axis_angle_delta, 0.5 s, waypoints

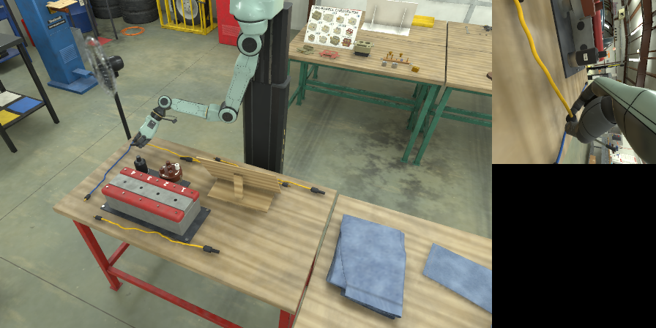R 382 -527 49, 22 -60 -77, 95 30 3, 7, tips 19 38 148, 23 74 150, 8 54 76, -13 51 68. Base. Camera 1439 591 1186, -67 -31 -67, -41 91 -2

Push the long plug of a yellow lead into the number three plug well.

position: 5.6 -1.6 12.2; rotation: 0.99 0.04 -0.11 18.4; gripper: 0.0; thumb: 0.4 3.3 -1.4; index: 0.4 -3.3 -1.5; middle: 0.0 0.0 0.0; ring: 0.0 0.0 0.0
